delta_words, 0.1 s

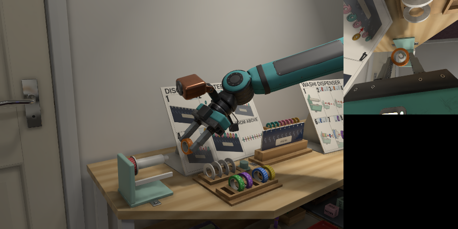R 50 251 716, -67 70 -26, 51 17 -85, 45. Base. Camera 371, 0 22 97, 100 0 0

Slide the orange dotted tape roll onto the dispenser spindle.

R left 22 down 8 near 5 tipaway 1 close 3 B500500500
